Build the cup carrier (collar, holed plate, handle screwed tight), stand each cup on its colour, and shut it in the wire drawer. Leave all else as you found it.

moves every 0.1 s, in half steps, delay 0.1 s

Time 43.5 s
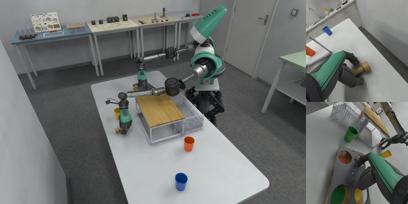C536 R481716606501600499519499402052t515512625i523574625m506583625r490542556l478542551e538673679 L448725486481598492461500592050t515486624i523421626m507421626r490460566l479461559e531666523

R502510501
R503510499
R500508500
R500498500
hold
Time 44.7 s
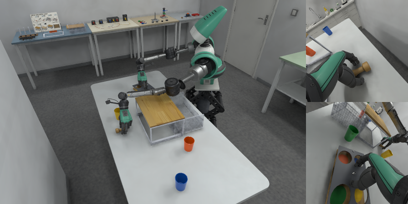C536 R481718606501600499519499402052t516512625i523574625m506583625r490542556l478542551e539674679 L448725486481598492461500592045t515484625i523423626m507423626r490460566l479461559e531666523

Lt500496500i500506500m500506500
Lt500496500i500506500m500506500
Lt500496500i500506500m500506500
Lt499496500i500506500m500506500
Lt499495500i500506500m500506500
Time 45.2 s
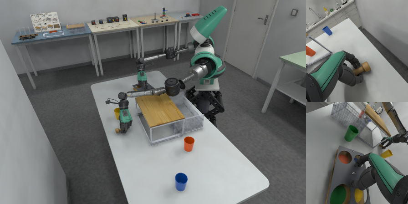C536 R481718606501600499519499402052t516512625i523574625m506583625r490542556l478542551e539674679 L448725486481598492461500592030t516477625i523432626m507432626r490460566l479461559e531666523

Lt500495500i500507500m500506500
Lt500495500i500507500m500506500
Lt500495500i500507500m500506500
Lt500495500i500507500m500506500
Lt500497499i500503499m500502499
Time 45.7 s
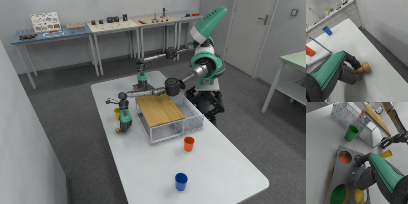C536 R481718606501600499519499402052t516512625i523574625m506583625r490542556l478542551e539674679 L448725486481598492461500592015t515472625i524441626m507441626r490460566l479461559e531666523

Lt501489496i499505497m499504497r500500498l500500499
Lt502481494i498508496m499507496r500500497l500500497
Lt502478493i498510496m499509496l501500497
Lt502480494r500500497
Li498511496r500500497l501499498
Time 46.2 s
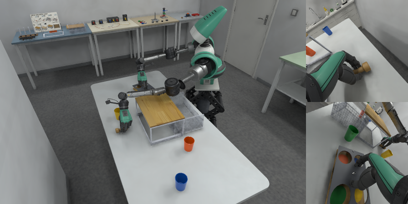C536 R481718606501600499519499402052t516512625i523574625m506583625r490542556l478542551e539674679 L448725486481598492461500592012t515470624i524442625m506442625r491460563l479461557e531666523

Ll500500498
Lr500500497l500500498
Ll500500498
Rt501527495i499487497m499487497r500501500l500500501 L500490504500502500500r499500497l500499498
Rt500514499i500498500m500495499r500500503l500500502 L502474511500508500500
